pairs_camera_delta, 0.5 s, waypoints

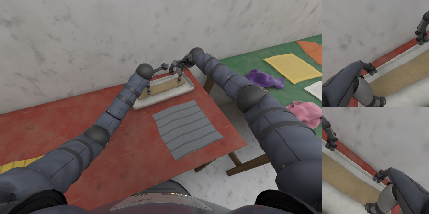R 87 -184 794, -7 61 79, -47 -72 52, 65, tips 15 7 124, 24 86 125, 7 87 126, -10 40 66, -22 40 59. L -87 -113 744, 6 56 83, 46 72 -52, 70, tips 15 -4 125, 23 -89 126, 6 -89 125, -10 -40 66, -22 -40 59. Base. Head 0 54. Camera 1407, 0 -58 -81

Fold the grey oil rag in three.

R: position x=+49 y=+4 z=-73 rotation rx=-0.1 ry=+0.0 rz=+0.0 grip=-1 thumb thumb_x=+0 thumb_y=+0 thumb_z=+0 index index_x=+0 index_y=+0 index_z=+0 middle middle_x=+0 middle_y=+1 middle_z=+0 ring ring_x=+0 ring_y=+0 ring_z=+0 little little_x=+0 little_y=+0 little_z=-1 | L: position x=-8 y=+21 z=-84 rotation rx=-0.1 ry=+0.0 rz=+0.0 grip=-1 thumb thumb_x=+0 thumb_y=+0 thumb_z=+0 index index_x=+0 index_y=+0 index_z=+0 middle middle_x=+0 middle_y=+0 middle_z=+0 ring ring_x=+0 ring_y=+0 ring_z=+0 little little_x=+0 little_y=+0 little_z=+0 | base forward=+0 left=+0 turn_left=+0.0 | head pan=-0.1 tilt=+0.0
